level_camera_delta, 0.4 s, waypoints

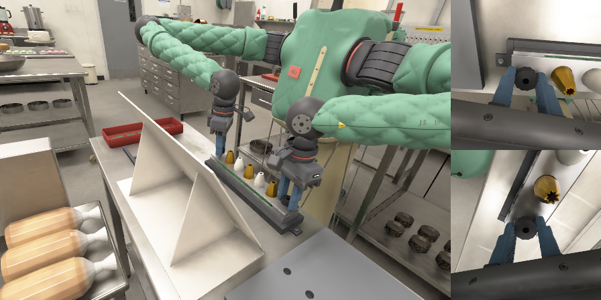R 10 364 683, 0 100 0, -23 0 -97, 29. L 177 365 445, 0 100 0, -44 0 90, 29. Camera 1273, 3 47 88, 100 -7 0

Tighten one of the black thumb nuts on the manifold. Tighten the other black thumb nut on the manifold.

R500500500500453500515 L501500500500453500515
